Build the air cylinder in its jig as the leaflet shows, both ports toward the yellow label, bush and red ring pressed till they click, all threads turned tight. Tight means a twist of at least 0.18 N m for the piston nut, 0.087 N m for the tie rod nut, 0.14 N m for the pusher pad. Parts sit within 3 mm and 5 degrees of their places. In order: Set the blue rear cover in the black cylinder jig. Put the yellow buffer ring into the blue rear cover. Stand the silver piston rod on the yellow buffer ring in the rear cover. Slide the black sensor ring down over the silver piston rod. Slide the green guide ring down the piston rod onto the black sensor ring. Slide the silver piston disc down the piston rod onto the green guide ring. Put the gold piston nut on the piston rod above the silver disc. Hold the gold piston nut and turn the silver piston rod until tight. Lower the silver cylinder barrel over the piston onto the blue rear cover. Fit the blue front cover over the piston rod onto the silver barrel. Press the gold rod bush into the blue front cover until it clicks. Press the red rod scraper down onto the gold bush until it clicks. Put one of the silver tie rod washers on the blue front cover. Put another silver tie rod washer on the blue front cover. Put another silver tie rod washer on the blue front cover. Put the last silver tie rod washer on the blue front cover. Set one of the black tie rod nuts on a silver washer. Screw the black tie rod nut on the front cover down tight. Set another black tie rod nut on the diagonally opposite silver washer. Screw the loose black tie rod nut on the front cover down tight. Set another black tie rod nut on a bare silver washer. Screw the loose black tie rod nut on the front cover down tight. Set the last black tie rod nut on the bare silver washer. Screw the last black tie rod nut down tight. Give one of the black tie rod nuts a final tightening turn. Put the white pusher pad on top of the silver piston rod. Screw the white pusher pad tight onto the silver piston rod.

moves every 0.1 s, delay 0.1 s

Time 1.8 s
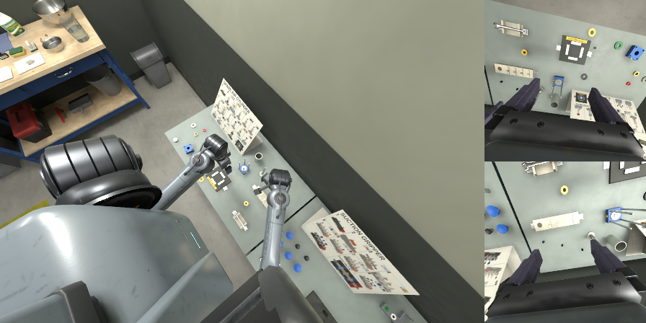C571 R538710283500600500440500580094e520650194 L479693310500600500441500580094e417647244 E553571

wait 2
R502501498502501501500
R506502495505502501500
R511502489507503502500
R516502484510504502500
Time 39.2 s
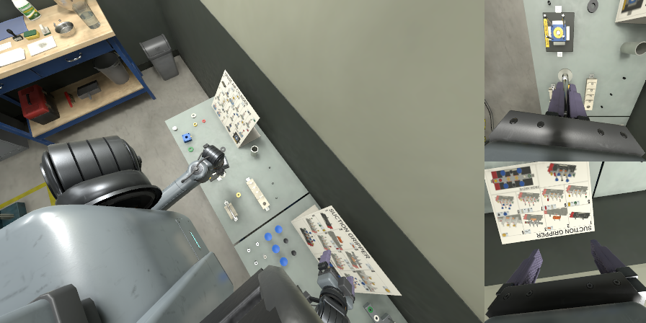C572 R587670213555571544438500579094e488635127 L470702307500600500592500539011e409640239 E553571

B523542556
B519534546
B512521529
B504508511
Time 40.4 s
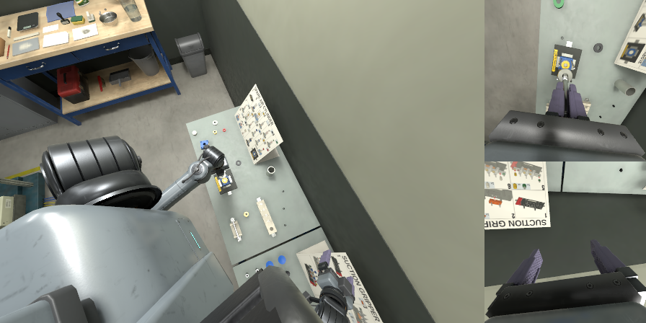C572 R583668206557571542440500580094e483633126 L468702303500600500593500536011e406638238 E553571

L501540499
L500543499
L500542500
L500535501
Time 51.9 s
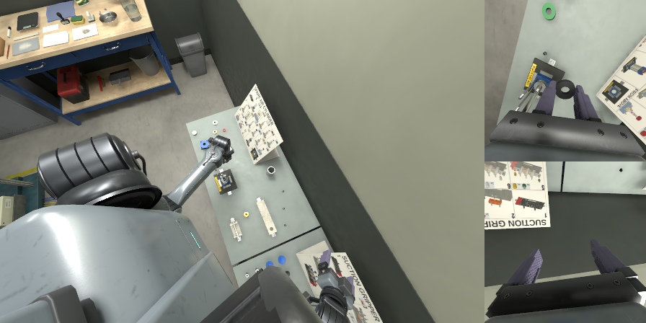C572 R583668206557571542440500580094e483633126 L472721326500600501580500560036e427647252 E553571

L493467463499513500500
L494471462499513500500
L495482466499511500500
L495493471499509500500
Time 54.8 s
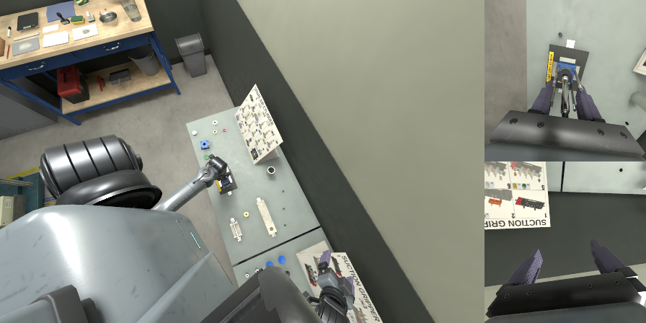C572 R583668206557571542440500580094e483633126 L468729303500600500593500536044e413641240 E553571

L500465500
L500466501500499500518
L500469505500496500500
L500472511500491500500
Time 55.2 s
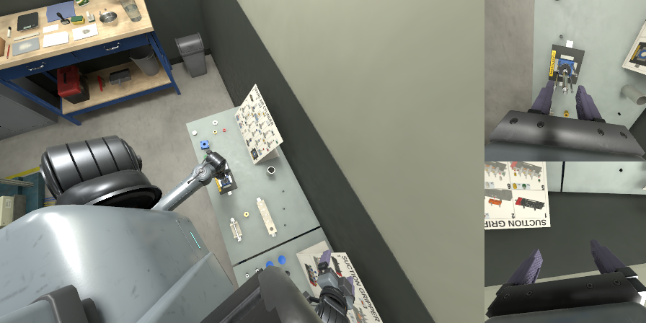C572 R583668206557571542440500580094e483633126 L468715303500600500593500537044e409639238 E553571

L501476524500482500500
L501481535500473500500
L502486540500469500500
L501490538500470500500
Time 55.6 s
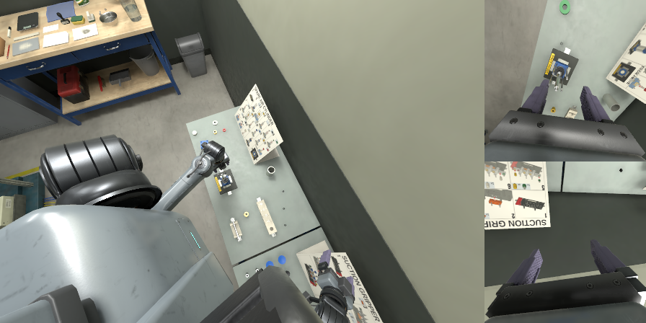C572 R583668206557571542440500580094e483633126 L468704313500600500580500560062e414642240 E553571

L500493530500477500500e511509526
L500496520500484501500e505506520
L500498510500492501500e502503511
Le500501504
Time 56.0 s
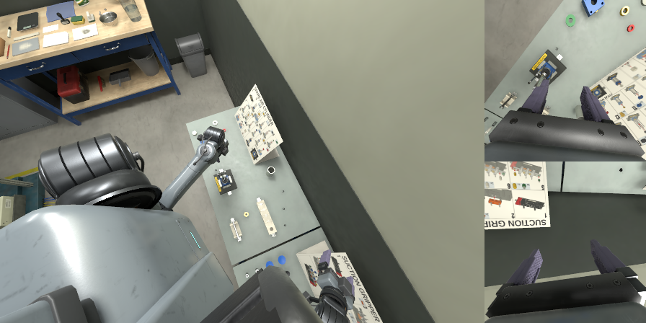C571 R583668206557571542440500580094e483633126 L469700326500600500553500585062e421646250 E553571

hold
hold
L500501501
R500503500 L500504501
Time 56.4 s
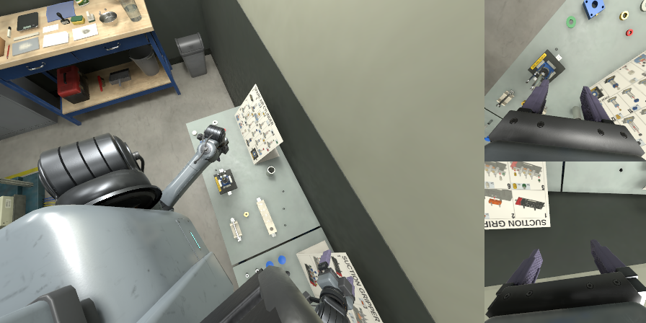C572 R583668206557571542440500580094e483633126 L469700327500600500552500586062e421646251 E553571

R500509500e500509500 L500509500e500509500
R500516500e500517500 L500515499e499517500
R500520500e500521500 L499520499e499521500
R500524500e498520501 L500524500e501520499
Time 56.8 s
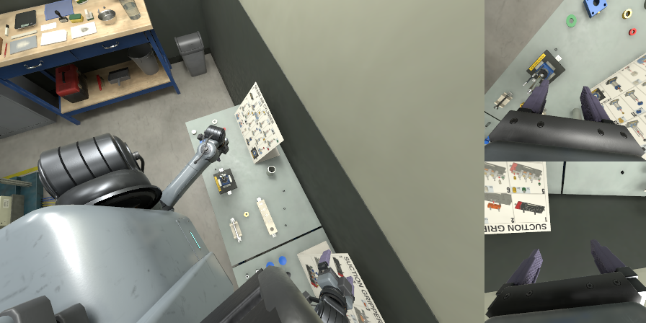C572 R589671208556571543440500580094e490635127 L474703328500600500551500586062e426647252 E553571

R500525500e498520501 L500525500e502520499
R500522500e499520500 L500522500e501520500
R500520500e500520500 L500520500e500520500
R500520500e500520500 L500519500e500520500
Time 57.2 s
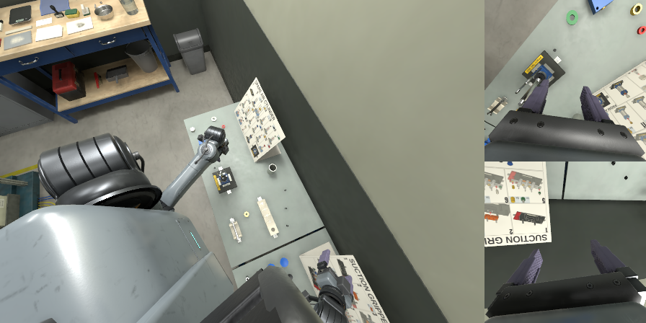C571 R587673209556571543440500580094e487636128 L471706328500600500551500586062e424648252 E553571

R500520500e500520500 L500520500e500520500
R500520500e500520500 L500520500e500520500
R500520500e500520500 L500520500e500520500
R500519500e500520500 L500519500e500520500
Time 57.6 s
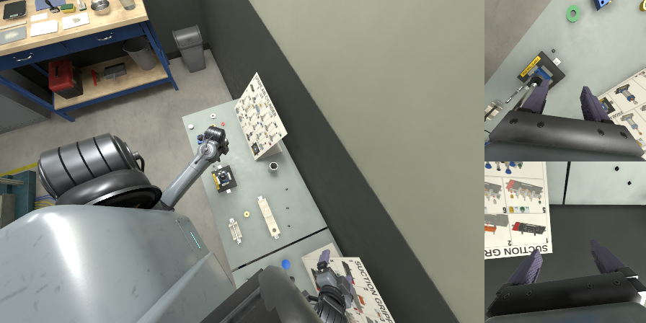C571 R588674208556571543439500579094e488637127 L472707327500600500551500586062e425649250 E553571

R500518500e500520500 L500519500e500520500
R500519500e500520500 L500520500e500520500
R500520500e500520500 L500520500e500520500
R500520500e500520500 L500519500e500520500
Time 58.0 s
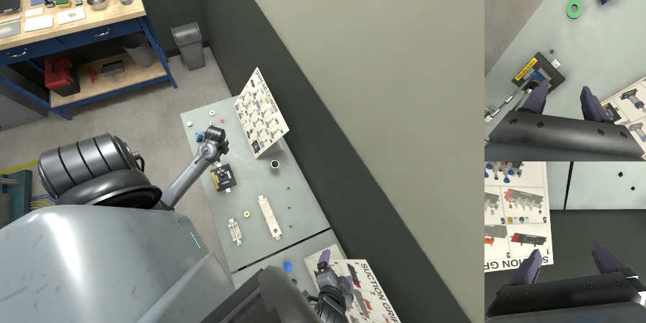C571 R589673208556571543439500580094e489636127 L473706327500600500551500586062e426648250 E553571

R500517500e501520499 L500516500e499520501
R500511500e502518498 L500511500e498518502
R500505500e502510499 L500505500e498510501
R500501500
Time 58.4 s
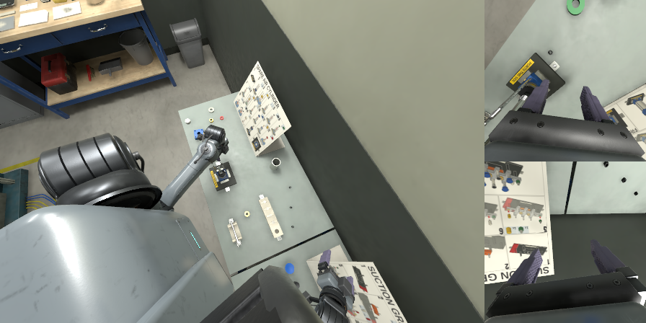C572 R591674207556571543440500580094e491639127 L476706327500600500551500586062e428652251 E553571

hold
hold
L500501500
L499500501500499500500
L495497503500497500500
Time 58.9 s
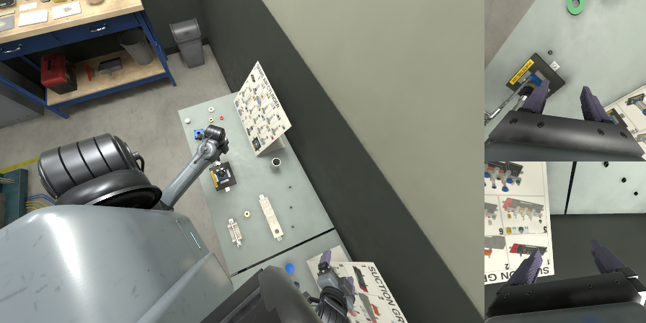C572 R591673207556571543440500580094e491639127 L476706327500600500551500586062e428652251 E553571

L489494506500494500500
L480498510500489500500
L472504515500485500500
L467509518500482500500
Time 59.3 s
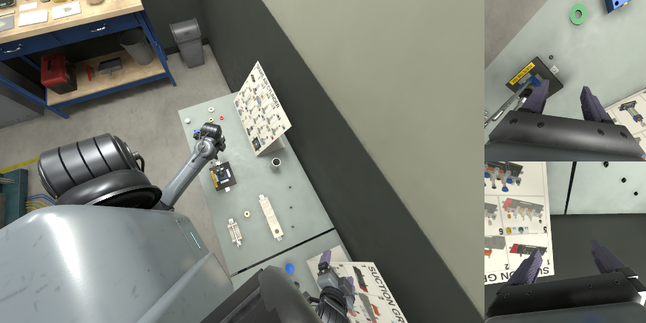C572 R591673207556571543440500580094e491639127 L471704330500600500543500590062e429652251 E553571

L466512518500482500500
L466515518500482500500
L466517518500481500500
L466520518500482501500
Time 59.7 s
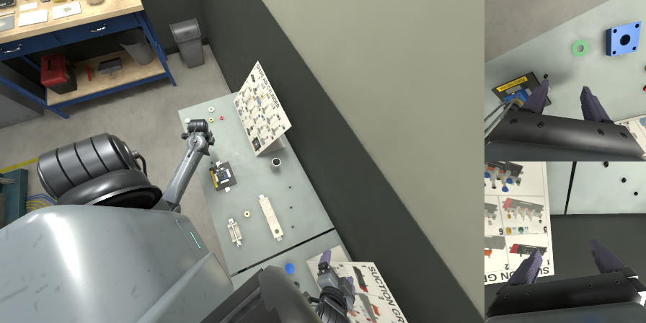C572 R591673207556571543440500580094e491639127 L456710338501600500517500599062e436653251 E553571

L468522517501483501500
L475522514501487501500
L485519508500492500500
L493511504500496500500
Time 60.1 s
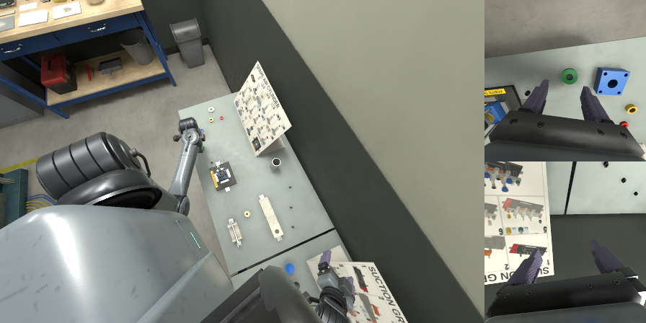C572 R591673207556571543440500580094e491639127 L443719345500600500492500600062e443654256 E553571

L498504501
hold
hold
hold
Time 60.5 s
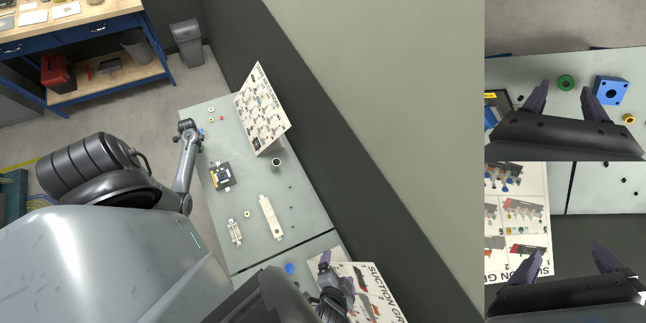C572 R591673207556571543440500580094e491639127 L441722346500600500488500599062e445654258 E553571

hold
L500500501
hold
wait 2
L500507501
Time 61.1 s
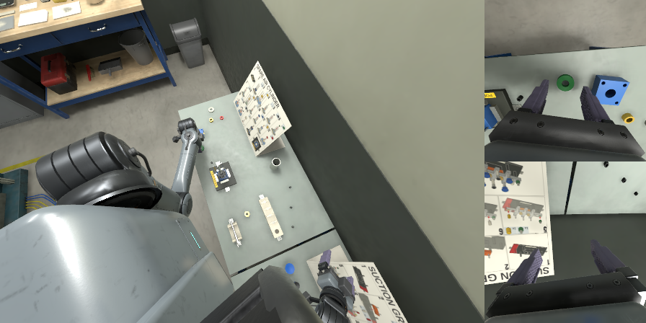C572 R591673207556571543440500580094e491639127 L441722346500600500488500599062e445654258 E553571

L500515501
L501517501
L500515500
L500508500
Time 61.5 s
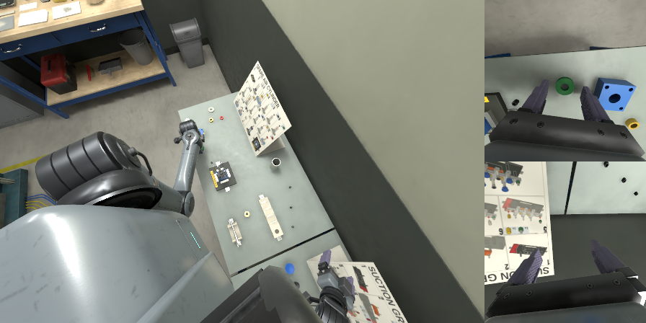C572 R591673207556571543440500580094e491639127 L441727347500600500488500599062e447654259 E553571

L500502500
hold
L500500499500500501465
hold
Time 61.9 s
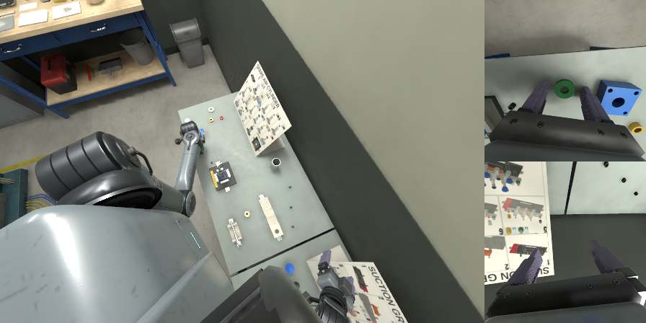C572 R591673207556571543440500580094e491639127 L441729347500600500488500599062e448654260 E553571

hold
L500500501
hold
hold
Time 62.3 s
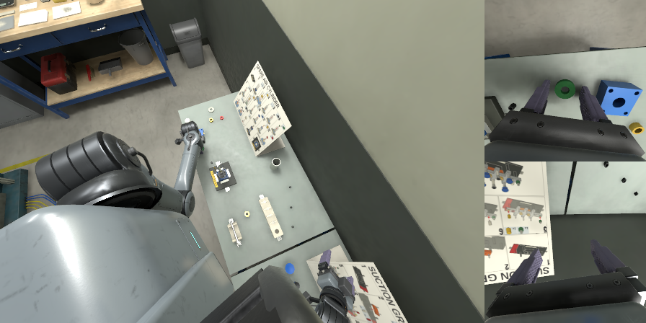C571 R584672212556571542440500580094e484638131 L434728351500600500488500599050e440653264 E553571

hold
hold
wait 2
R500498500 L500498500e504497501
R500491500e500491500 L500491500e504490501
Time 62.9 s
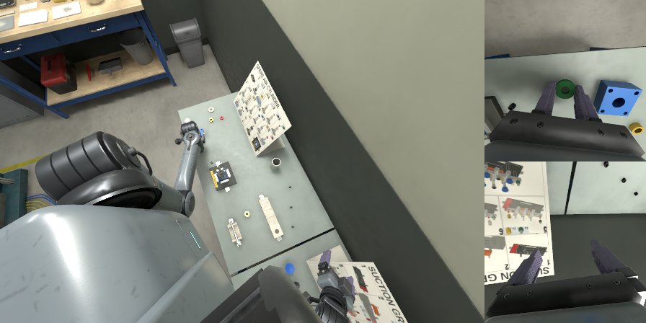C572 R591673207556571543440500580094e491639127 L441729347500600500488500599037e447654260 E553571

R500483500e500483500 L501483500e502483500
R500479500e500479500 L499479500e500479499
R500481500e500480500 L499481500e500480499
R500487500e500486500 L500487500e501486499
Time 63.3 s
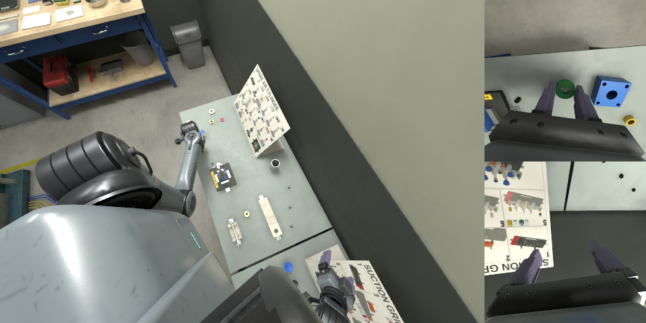C572 R588669207557571542440500580094e488635127 L440725347500600500489500599037e446650260 E553571

Le501494499
hold
hold
hold
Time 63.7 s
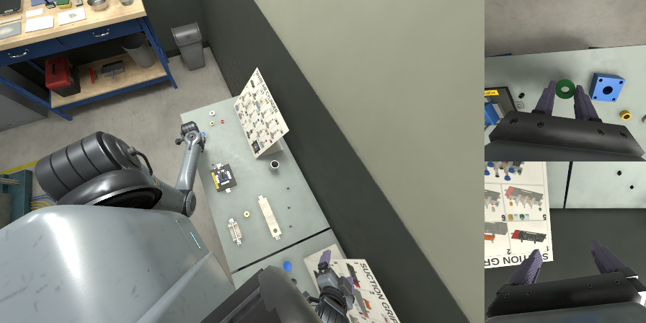C572 R589670209557571542440500580094e489635128 L440725348500600500489500599037e446650262 E553571

hold
L500488499
L502476497500502500500
L506464492500507500500
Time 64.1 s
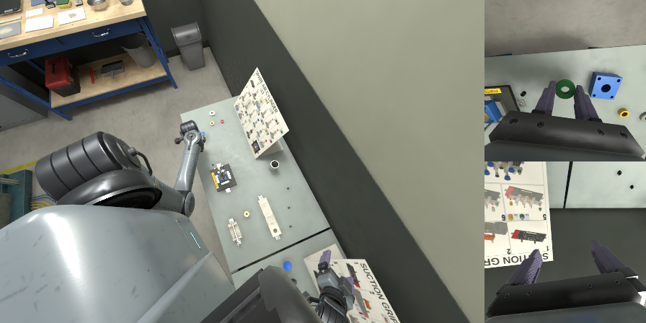C572 R589669209557571542440500580094e489635128 L440721348499600500489500599037e445650261 E553571

L512457485500513500500
L517456479500518499500
L520458475499522499500
L523461471499525500500
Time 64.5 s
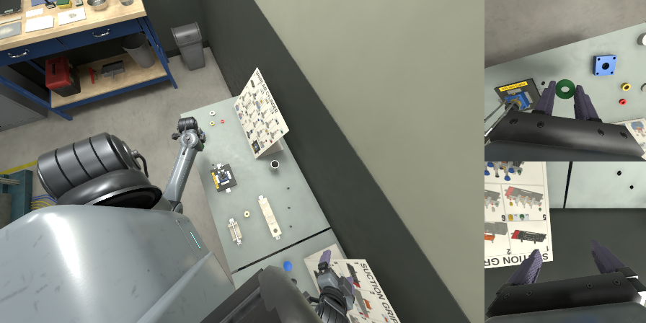C572 R589669209557571542440500580094e489635128 L446703341500600501511499599037e435649253 E553571

L525464469500527500500
L527467466499529499500
L529470464499531499500e482491484
L530474463499533500500
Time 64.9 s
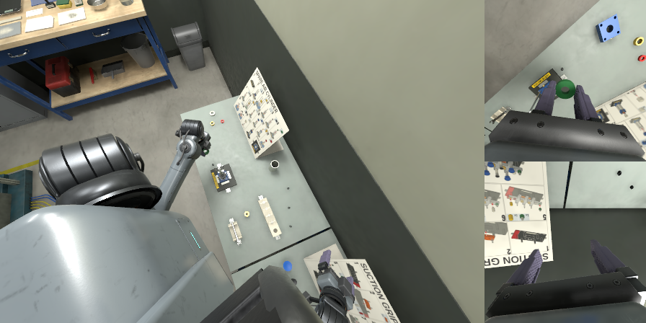C572 R589669209557571542440500580094e489635128 L457687327500600501551500586037e426645244 E553571

L529479463499533500500
L529485464499532499500
L528492466499530499500
L520502475500521499500
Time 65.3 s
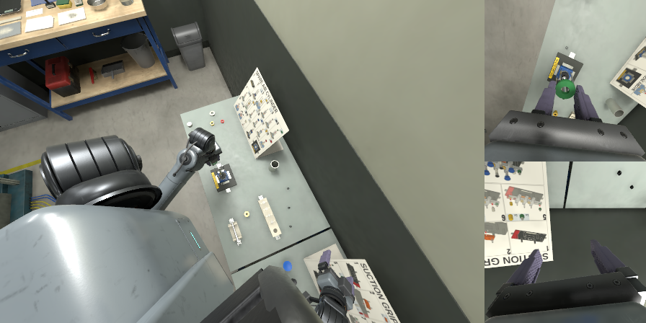C572 R589669209557571542440500580094e489635128 L470679311500600500585500552037e416641240 E553571

L512510486500512500500
L506508494499506500500
hold
hold
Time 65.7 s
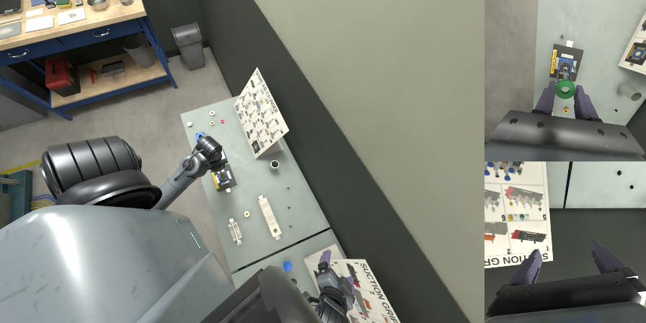C572 R589669209557571542440500580094e489635128 L474682305500600500593500537037e413640240 E553571

hold
L499507501
L500514501
L500520500501500500500
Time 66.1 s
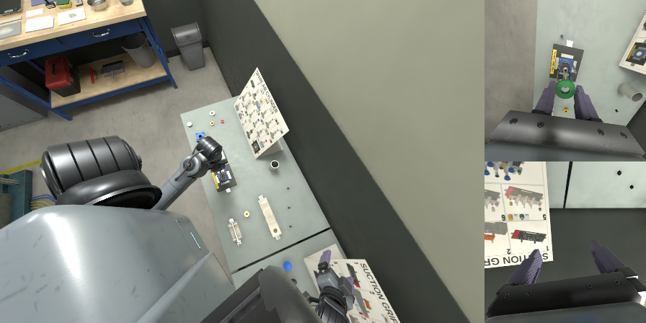C572 R589669209557571542440500580094e489635128 L474684305500600499593500537037e413640239 E553571

L500524500
L499526500
L500525500
L500525500
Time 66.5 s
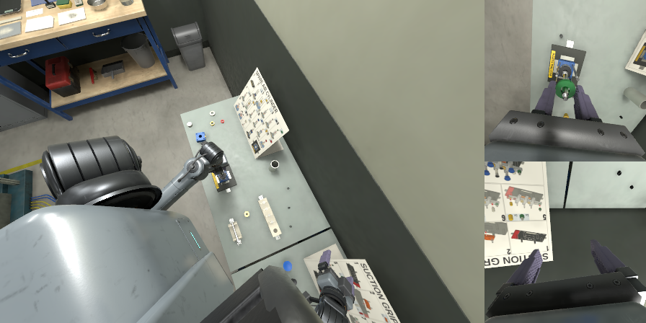C572 R589669209557571542440500580094e489635128 L474694305500600500593500537037e413639239 E553571

L500524500
L500521500
L500516500500500500510
L500508500500500500507
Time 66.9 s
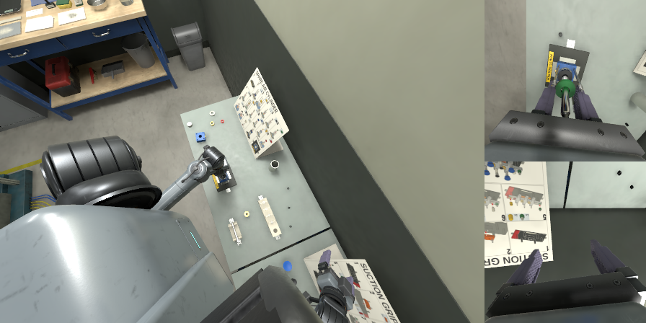C572 R589669209557571542440500580094e489635128 L474704305500600500593500537037e413640239 E553571

L500502500
hold
hold
hold
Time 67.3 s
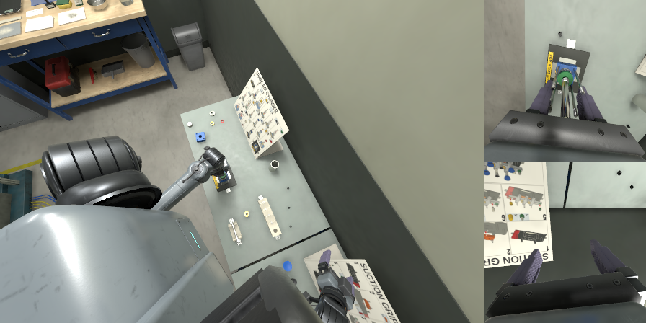C572 R589669209557571542440500580094e489635128 L474706305500600500593500537044e413640239 E553571

hold
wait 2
L500490500
L500480500
L500472500
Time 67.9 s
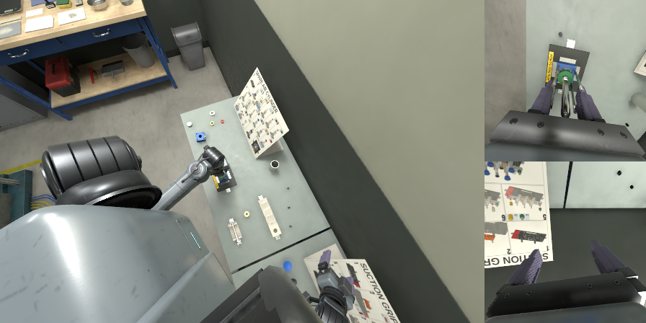C572 R589669209557571542440500580094e489635128 L474702305500600500593500537044e413640239 E553571

L500467500e499500500
L500465500e499501502
L500466501500500500518e501502503
L499473508500498500500e507504504
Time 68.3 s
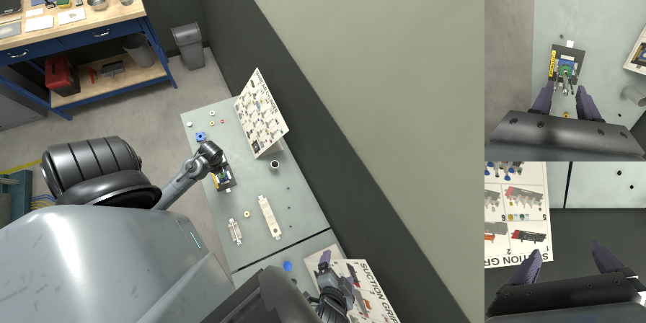C571 R589670208556571543439500580094e490636126 L473689303500600500592500538044e412640236 E553571

L497482517499495500500e514507507
L494491531499489500500e522512514
L491497545500485500500
L490500552500483500500
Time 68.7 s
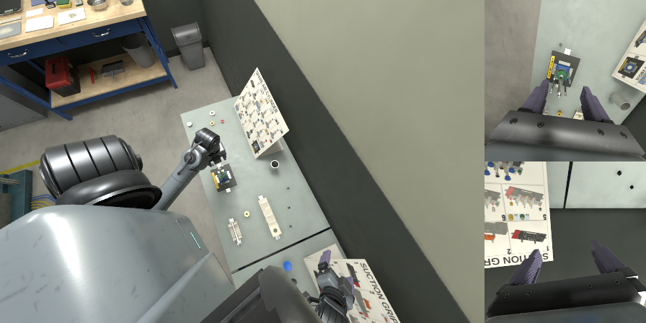C572 R589669209557571542440500580094e489635128 L472681315501600500588500548062e418643242 E553571

L489502553500482500500
L489503554501482501500
L488504554501482501500
L488505554500482501500
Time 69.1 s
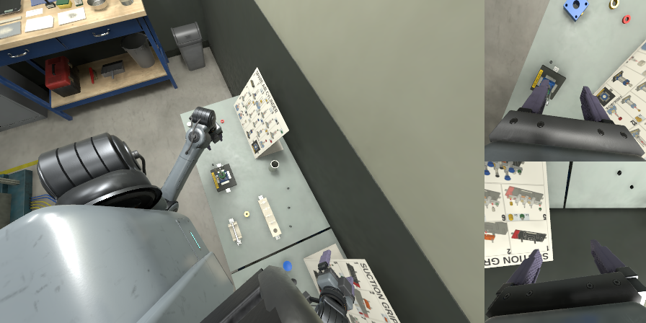C572 R589669209557571542440500580094e489635128 L468682339501600500572500570062e430649257 E553571

L489506554500482500500
L489506554501482500500
L488506553501482501500
L488507553501483501500
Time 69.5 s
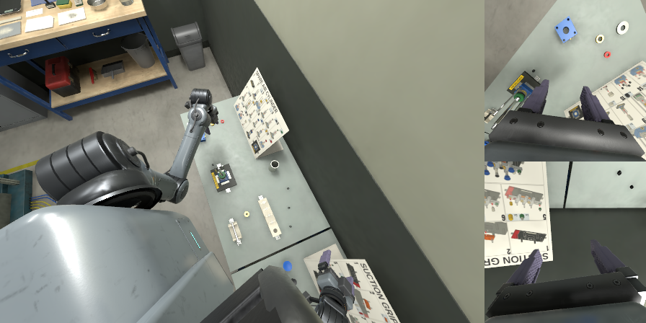C572 R589669209557571542440500580094e489635128 L463685362501600499550500587062e438650276 E553571

L489508554501483500500
L489508554501482500500
L489509553501482501500
L488510553501482501500
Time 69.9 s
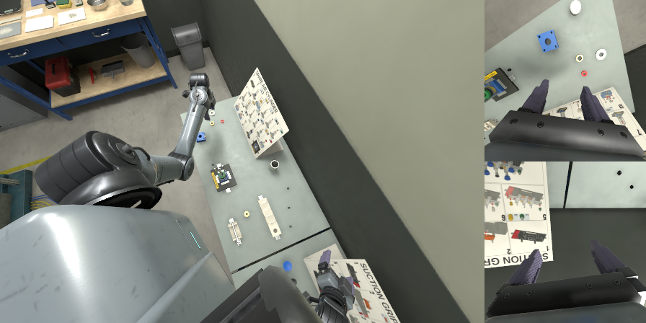C572 R589669209557571542440500580094e489635128 L458688386501600500525500597062e442646296 E553571

L489510553501483500500
L489511552501483500500
L490513549501484501500
L492514537501488501500
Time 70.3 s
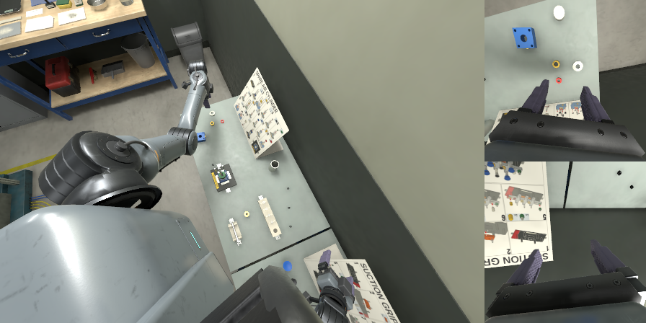C572 R589669209557571542440500580094e489635128 L453693409501600499499501600062e447636317 E553571

L495512523501493500500
L497508510501496500500
hold
hold
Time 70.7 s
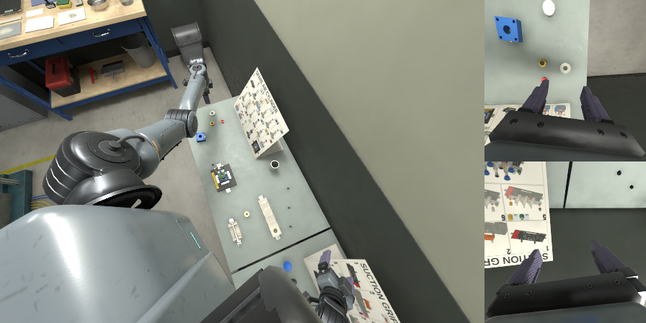C572 R589669209557571542440500580094e489635128 L451697417501600500488500599062e449625329 E553571

hold
hold
hold
R500502500 L500502500
R500507500e500507500 L500507500e503506501
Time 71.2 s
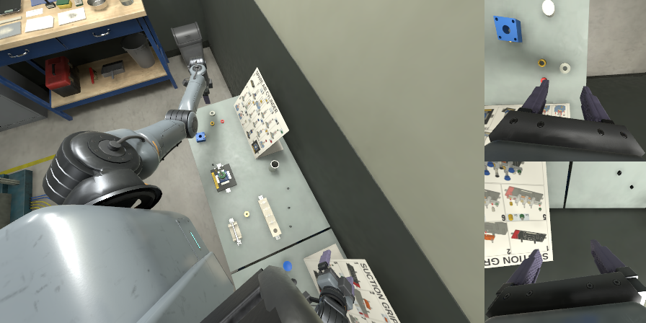C572 R589669209557571542440500580094e489635128 L451698417500600500488500599062e449626329 E553571

R500514500e501515500 L500514500e503514501
R500520500e500520500 L501520500e501520500
R500524500e499521501 L500525500e500520501
R500526500e498521501 L499526500e500520501
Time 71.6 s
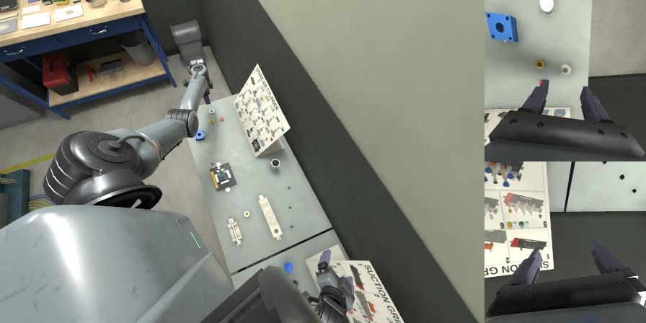C571 R585672206556571543440500580094e486635125 L447700414500600500488500599062e445625326 E553571

R500523500e499520501 L500522500e500520500
R500519500e500520500 L500519500e500520500
R500518500e500520500 L500519500e500521499
R500520500e500520500 L500520500e500521500
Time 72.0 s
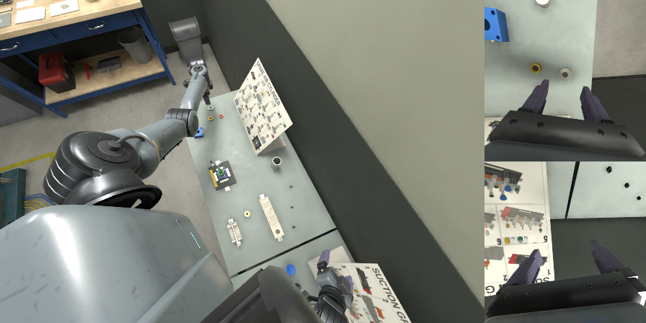C571 R583674211557571542440500580094e482637132 L446702420500600500488500599062e444626332 E553571

R500520500e500520500 L500520500e500521500
R500520500e500520500 L500520500e500521500
R500520500e500520500 L500520500e500520500
R500517500e501520499 L500517500e500521499
